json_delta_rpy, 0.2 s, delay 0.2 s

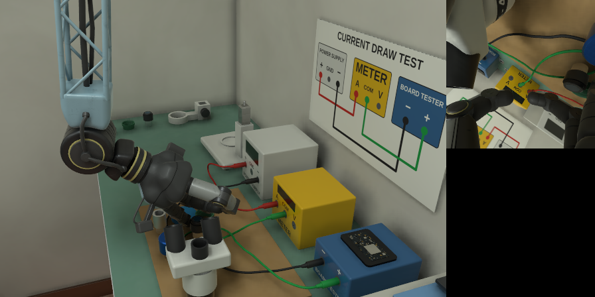R 583 -329 856, 65 -47 -59, 15 85 -50, 21, tips 0 -24 158, 30 122 159, 0 21 160, -30 122 159. Camera 102 -793 1321, 64 62 -45, 69 -72 -1

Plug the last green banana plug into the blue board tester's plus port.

{"arm": {"position": {"x": 5.2, "y": 5.8, "z": 0.1}}}
